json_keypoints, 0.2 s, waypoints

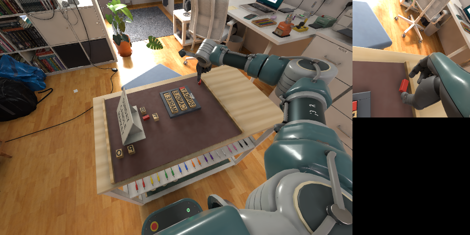R 660 -378 66, 0 0 -100, 83 -56 0, 21, tips 15 21 124, 15 72 125, 6 43 74, -10 40 66, -21 39 59. Base. Camera 121 -32 550, 54 -21 -81, -36 -93 0
{"arm": {"points": [660.2, -378.0, 185.6, 643.1, -365.9, 65.6, 677.2, -389.1, 65.5], "thumb": [15.0, 21.5, 124.3], "index": [15.5, 71.8, 124.9], "middle": [6.2, 43.5, 74.5], "ring": [-9.7, 40.2, 66.2], "little": [-21.4, 39.4, 59.3]}, "base": [0.0, 0.0, 0.000]}

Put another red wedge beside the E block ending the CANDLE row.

{"arm": {"points": [661.8, -386.2, 184.1, 644.9, -375.0, 64.0, 680.7, -395.8, 64.2], "thumb": [15.2, 22.1, 124.3], "index": [15.3, 71.1, 124.9], "middle": [6.1, 43.5, 74.1], "ring": [-9.7, 40.2, 65.9], "little": [-21.2, 39.4, 58.9]}, "base": [-0.2, 0.1, 0.000]}
